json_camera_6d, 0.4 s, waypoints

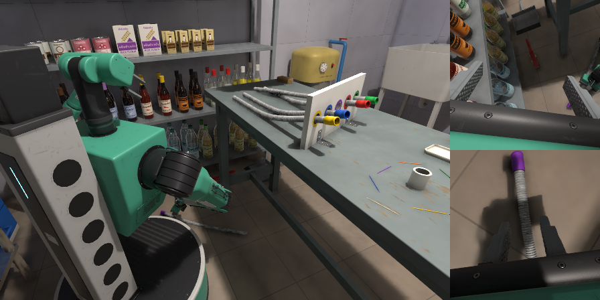R -309 385 1484, -35 57 74, 41 -62 67, 39. L -450 -323 1256, 69 41 60, 5 80 -60, 110. Camera 1148, -3 -87 -50
{"right": {"position": [-0.309, 0.385, 1.484], "rotation": [-0.843, -0.538, 0.020, 0.411, -0.618, 0.671], "gripper": 0.039}, "left": {"position": [-0.450, -0.323, 1.256], "rotation": [0.726, -0.435, -0.532, 0.045, 0.802, -0.595], "gripper": 0.110}}

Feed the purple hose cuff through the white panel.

{"right": {"position": [-0.307, 0.431, 1.521], "rotation": [-0.837, -0.546, 0.002, 0.409, -0.624, 0.666], "gripper": 0.036}, "left": {"position": [-0.450, -0.323, 1.256], "rotation": [0.727, -0.435, -0.532, 0.045, 0.803, -0.594], "gripper": 0.110}}
